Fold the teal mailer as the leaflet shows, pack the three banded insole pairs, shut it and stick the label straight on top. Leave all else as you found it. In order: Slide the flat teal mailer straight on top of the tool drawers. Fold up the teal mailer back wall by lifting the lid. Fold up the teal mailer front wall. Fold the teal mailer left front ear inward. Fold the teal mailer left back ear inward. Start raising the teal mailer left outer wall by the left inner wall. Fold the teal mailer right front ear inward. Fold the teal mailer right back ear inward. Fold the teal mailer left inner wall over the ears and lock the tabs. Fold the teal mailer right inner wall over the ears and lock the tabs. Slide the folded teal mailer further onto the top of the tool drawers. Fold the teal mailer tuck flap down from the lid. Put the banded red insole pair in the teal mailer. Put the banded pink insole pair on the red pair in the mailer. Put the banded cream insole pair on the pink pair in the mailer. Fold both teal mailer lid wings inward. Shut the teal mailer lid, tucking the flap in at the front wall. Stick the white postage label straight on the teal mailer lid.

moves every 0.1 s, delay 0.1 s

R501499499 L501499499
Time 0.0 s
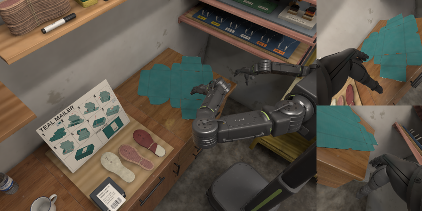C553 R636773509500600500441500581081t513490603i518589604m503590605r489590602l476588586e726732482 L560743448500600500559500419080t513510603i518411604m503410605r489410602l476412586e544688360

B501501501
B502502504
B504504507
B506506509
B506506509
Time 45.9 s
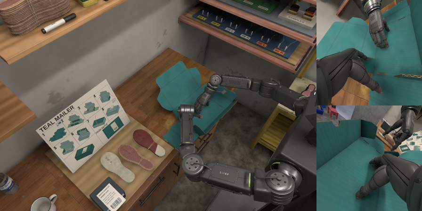C553 R573794466501600492427495432081t513490603i518589604m503587605r489590602l476588586e655742463 L541777439500600496490496401058t513511603i513417605m505463562r492466555l482467550e537733345

R505504493m499488502 L492483461503508495500i500495499
R506496484m499489502 L492495453503508494500e490502450
R507494469500501499500t506516503m500490502 L497504446503505495500e492502444
R508494455501501501500t504510502m500496501 L501506442502502495500
R508496446502501502500t501502500m501507499 L505508441501499496500
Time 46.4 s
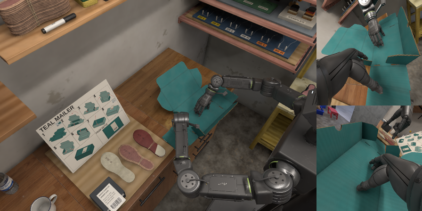C553 R574793461502600492427496432065t518505607i518589604m501576607r489590602l476588586e659742464 L538772422506600500481501402061t513511603i513411604m505463562r492466555l482467550e532731327

R508497445t496489498m502512498 L506508441501498496500
R506500452501500502500t495485497m502511498 L506510442501497496500
R505500462t495486497m501507499 L505511444
R506501474 L505510446500498497500
R507500484500500501500 L505509450500498497500
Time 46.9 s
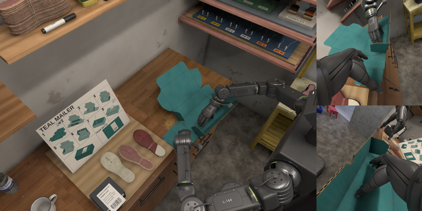C553 R576792441500600495426496432081t513491604i518589604m503589605r489590602l476588586e665744464 L540775397511599503484504401061t513511603i513411604m505463562r492466555l482467550e533731302

R508500491 L505508455500498497500
R508500495500498500500 L504506463500498497500
R509500495500497500500 L503504477
R510500496500496500500
R509500496500497500500
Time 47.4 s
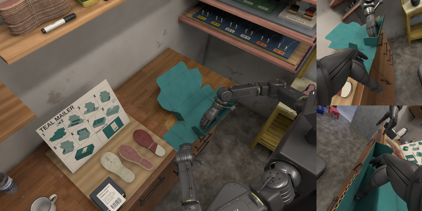C553 R579792437499600495428496431081t513490603i518589604m503589605r489590602l476588586e667745464 L541778381514599503487505401061t513511603i513411604m505463562r492466555l482467550e538727284

R507500500 L501500500500500500500
R501500512499499499500
R496499527
R490499542498500498500 L501500499
R488499551e481493501
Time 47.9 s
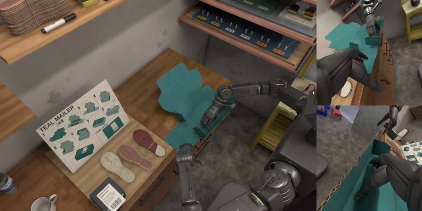C553 R579792441500600494429496429081t513490603i518589604m503589605r489590602l476588586e668744465 L541778381514599504487505401061t513511603i513411604m505463562r492466555l482467550e538727284

R486499555498501498500e476492500
R487500552e474492499
R490505540499501499500
R494510526
R498515513
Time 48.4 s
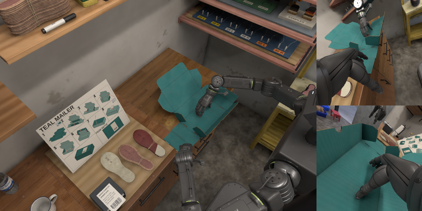C553 R574793462503599490429495430081t513490603i518589604m503589605r489590602l476588586e659742464 L541778381515599503487505401061t513511603i513411604m505463562r492466555l482467550e538727284

R500516505
R502515501
hold
hold
hold
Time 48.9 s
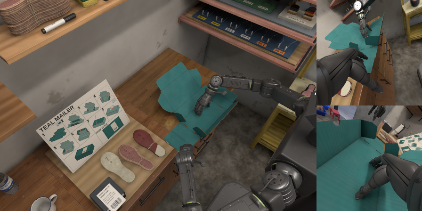C553 R573794464502600491429495430081t513488603i518589604m504589604r489590602l476588586e656742463 L541778380514599504487506401061t513511603i513411604m505463562r492466555l482467550e538727284

Rm498500501
Rt498502500
Rm497501502
Rt498503501 L500499503
hold
Rt498502500
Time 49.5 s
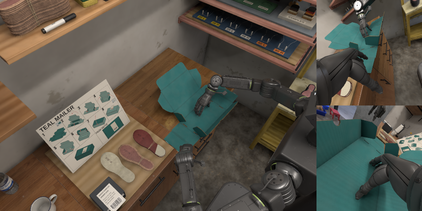C553 R574794464501600491429495430081t514489603i518589604m504590605r489590602l476588586e656742463 L541778381514599504487506401061t513511603i513411604m505463562r492466555l482467550e538727284

Rt498503500
Rt498503500m497500501
Rt496504500
Rt496504501
Rt497504501
Rt497505502m497499502
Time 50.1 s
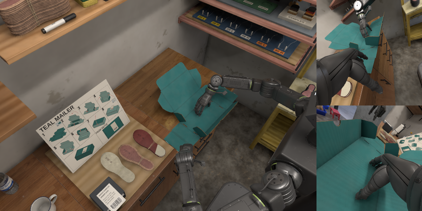C553 R574794464502600492429496430081t513488602i518589604m504590605r489590602l476588586e656742463 L541778381514599504487506401061t513511603i513411604m505463562r492466555l482467550e538727284

Rt498506502
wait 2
Rm496500501
Rt498506501
Rt498506502m496499501 Lt504507498i506489496m500502503r500502504l501501504
Rt498507502 Li507492497m500498508r500498508l501499506
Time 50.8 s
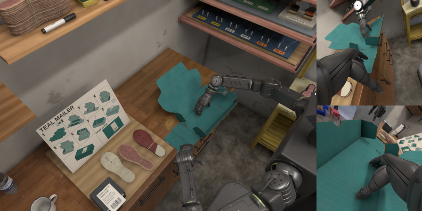C553 R574794464502600492429495430081t512488603i518589604m503590605r489590602l476588586e656742463 L541778381514599504487506401061t513511603i513411604m505463562r492467556l482467550e538727284

Rt498508502 Lm500497508r499498508l499499507
Li503494497m499496508r499497508l498498507
Li502494497m499495508r499497508l499498507
Rt498508502 Li501494497m500495508r499496508l499497507
Rt499509502 Li501494497m500494508r500495508l500496507
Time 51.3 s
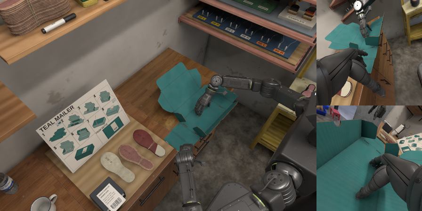C553 R574794464502600492429495430081t512489603i518589604m503590605r489590602l476588586e656742463 L541778381514599504487506401075t516517601i520400599m504459575r491464569l481465561e538727284

Li501495496m501493507r500494508l500495506
Rt499510502 Li500495496m501492507r500494507l500495506
Rm497498501 Li500495496m500492507r499493507l500494506
Rt499510503 Li500494496m499491506r500492507l500493506
Rt499511503 Lm499490506r500491506l499493505
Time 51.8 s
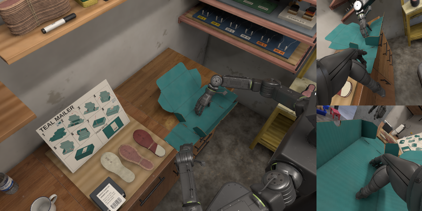C553 R574794464502600492429496430081t512489603i518589604m503591605r489590602l476588586e656742463 L541778381514599504487506401080t516517601i521395596m505448587r490454581l480458572e538727284

Li501495496m500490505r500491506l499492505
Li501495496m500489504r499490505l499492504
Rm497497501 Li501495496m500489504r499490504l499491504
Rt499511502 Li500495496m500488503r499489504l499491503
L498502503i500495496m500488502r500489503l498491502
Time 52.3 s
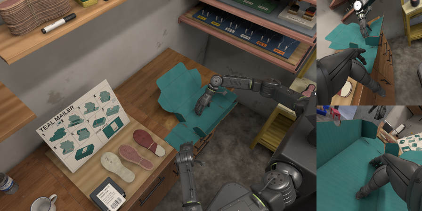C553 R574794464502600492429496430081t513489603i518589604m503591605r489590602l476588586e656742463 L541778381514599504487506401080t517517601i522388590m504431595r489439590l479445579e538727284

Rm497497502 Lt500501500i500495495m500487501r500488502l498490502
Rt499512503 Li500496495m500487500r499488501l498490501
Rt499513503 Li500496495m500487499r499488500l498490500
Rt499512503m497496502 Lm500488499r499487499l498490499
Rt499511502 Lm500491499r499488499l498490498
